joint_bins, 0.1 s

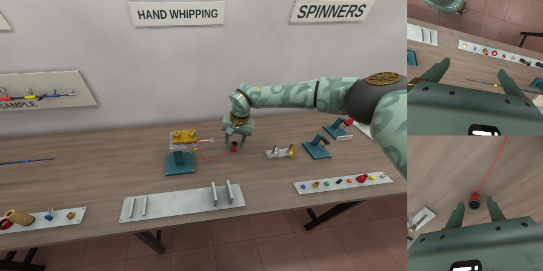R joints 104 28 -117 75 -102 79 -133, 585 -198 50, 0 0 -100, 43 90 -1, 50. L joints 150 86 -117 116 157 -139 85, 374 431 283, 0 0 -100, 0 100 0, 110. Torso joints 266. Base. Head -8 45. Camera 177 -11 523, 70 -10 -71, -14 -99 0

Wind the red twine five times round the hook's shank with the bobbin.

126 128 131 126 126 130 170 116 128 128 128 128 128 128 128 255 128 128 128 128 128 128
